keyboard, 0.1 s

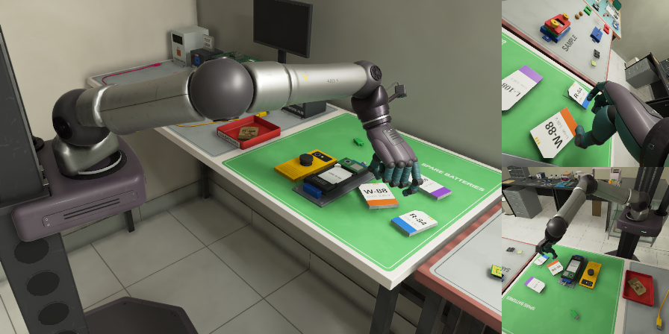R 300 507 771, -2 100 2, 57 3 -82, 38, tips 15 11 114, 15 84 115, 6 43 74, -10 41 66, -22 39 59. Camera 572, 0 51 86, 100 0 0

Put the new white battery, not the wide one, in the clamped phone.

> d10 f8 s11 e1
